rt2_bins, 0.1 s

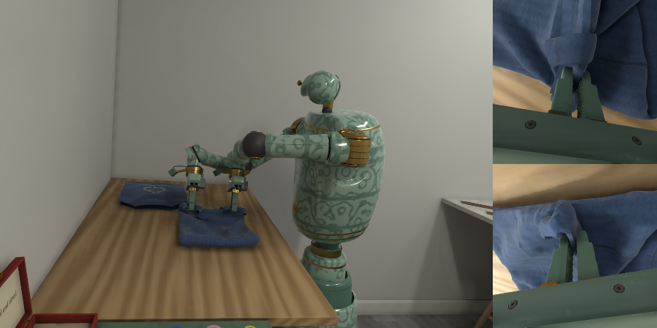R 561 -20 860, 3 42 -90, 0 -91 -42, 7. L 396 -27 861, 7 43 -90, -1 -90 -43, 7. Base. Camera 655 1362 1319, -20 -96 -19, -98 18 11

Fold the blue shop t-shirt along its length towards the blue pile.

0 128 128 128 128 128 128 237 128 129 127 128 128 128 237 128 128 128
